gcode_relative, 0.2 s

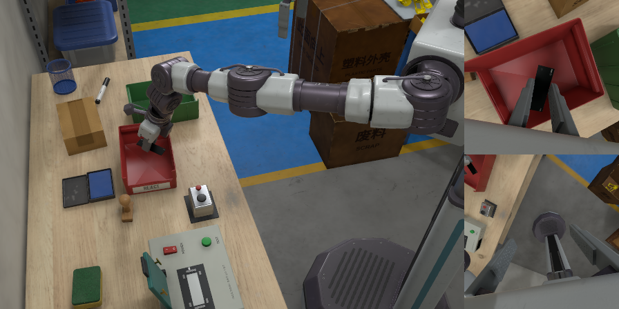R 446 14 428, 0 0 -100, 0 -100 0, 104. L 745 293 80, 34 3 -94, 9 -100 0, 27. Camera 34 1050 1066, 35 -61 -71, -87 -49 0

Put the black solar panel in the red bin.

T1 G91 G1 X0.4 Y-0.1 Z-0.1
T2 G91 G1 X3.0 Y-1.0 Z-33.7 A-0.1 B0.2 C0.5 S19.1
